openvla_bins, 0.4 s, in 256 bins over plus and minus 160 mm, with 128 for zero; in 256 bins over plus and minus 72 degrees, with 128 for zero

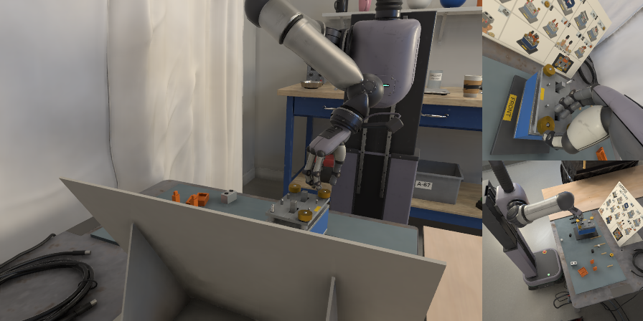R 169 44 701, 0 95 31, -89 14 -43, 29, tips 13 19 104, 20 60 105, 5 60 106, -8 34 55. Base. Camera 1146, 0 -95 -31

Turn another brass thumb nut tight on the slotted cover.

128 128 129 128 49 102 90 128 128 128 128 128 128 128 128 128 128 128 128 128 128 128
